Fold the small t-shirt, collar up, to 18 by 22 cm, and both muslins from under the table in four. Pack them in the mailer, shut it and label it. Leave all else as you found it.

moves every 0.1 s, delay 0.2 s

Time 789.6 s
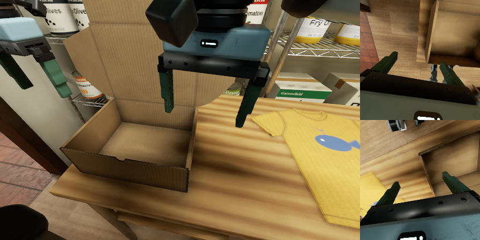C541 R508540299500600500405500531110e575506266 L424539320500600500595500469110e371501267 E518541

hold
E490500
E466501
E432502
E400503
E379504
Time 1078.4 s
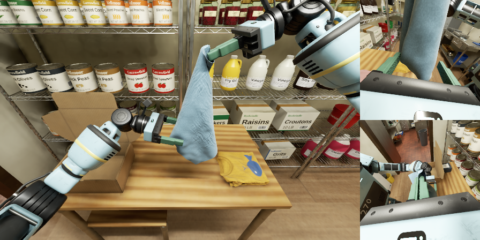C536 R516521347409542495494500600002e603543300 L501583347598518491491500400083e407597291 E500536

L500500500500500500475
hold
hold
hold
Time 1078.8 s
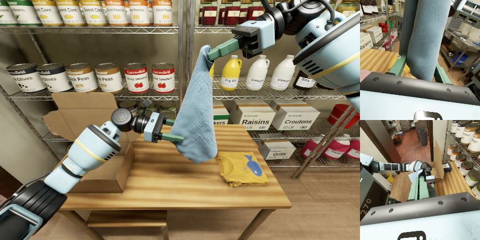C536 R516521347409542495494500600002e603543300 L501583347598518491491500400050e407597291 E500536

hold
hold
hold
hold
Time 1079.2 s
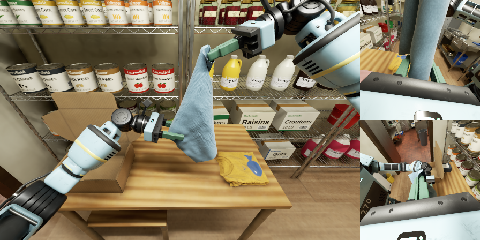C536 R516521347409542495494500600002e603543300 L501583347598518491491500400046e407597291 E500536

hold
hold
hold
hold
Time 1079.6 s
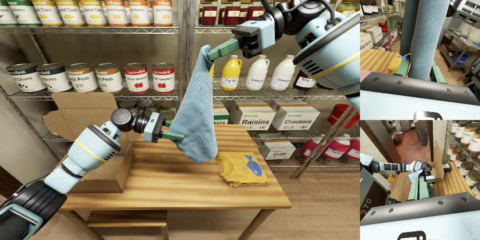C536 R516521347409542495494500600002e603543300 L501583347598518491491500400046e407597291 E500536

hold
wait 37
L500500500500500500490
L500500500500500500490
L500500500500500500490
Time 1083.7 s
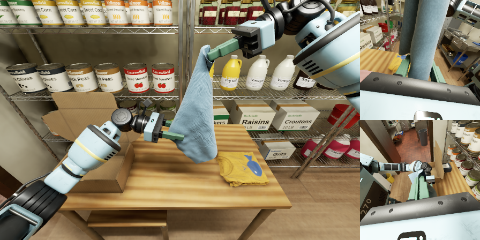C536 R516521347409542495494500600002e603543300 L501583347598518491491500400045e407597291 E500536

L500500500500500500490
L500500500500500500490
L500500500500500500497
hold
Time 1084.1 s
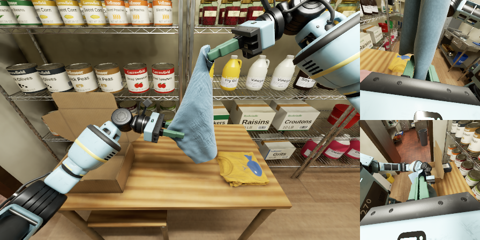C536 R516521347409542495494500600002e603543300 L501583347598518491491500400025e407597291 E500536

hold
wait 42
L500500500500500500490
L500500500500500500490
L500500500500500500490
